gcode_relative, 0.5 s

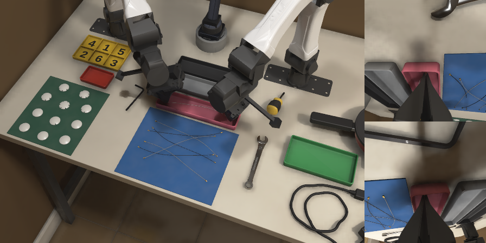R 291 -39 21, -12 43 -89, -98 -21 3, 1. L 288 160 22, -16 -36 -92, 95 -32 -4, 1. Camera 1018 316 1012, -55 -23 -81, -37 93 -1

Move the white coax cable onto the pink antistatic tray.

T1 G91 G1 X-0.2 Y0.2 Z-2.6 A0.1 B-0.1 C0.0 S16.3
T2 G91 G1 X-0.4 Y0.0 Z-3.0 A-0.1 B0.3 C0.1 S15.5
